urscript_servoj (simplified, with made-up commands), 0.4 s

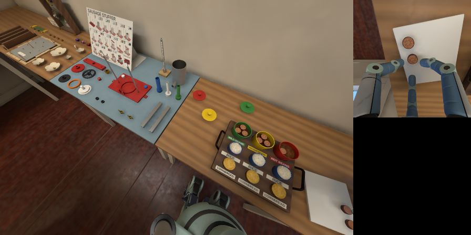R joints 53 27 98 11 50 -119, 288 -404 68, -1 1 -100, 51 86 0, 40, tips 0 -28 147, 24 14 146, -25 14 146. Torso joints 203. Base. Camera 33 243 613, 42 24 -88, 50 -87 0
servoj([0.9253, 0.4698, 1.7100, 0.1853, 0.8734, -2.0788])
rq_move(182)
set_thumb([0.000, -0.028, 0.147])
set_index([0.024, 0.014, 0.146])
set_middle([-0.025, 0.014, 0.146])
set_torso([0.203])
set_base([0.000, 0.000, 0.0000])

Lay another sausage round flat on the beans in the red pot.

servoj([0.9174, 0.5284, 1.7376, 0.2118, 0.7872, -2.1016])
set_thumb([0.000, -0.028, 0.146])
set_index([0.024, 0.013, 0.146])
set_middle([-0.024, 0.014, 0.146])
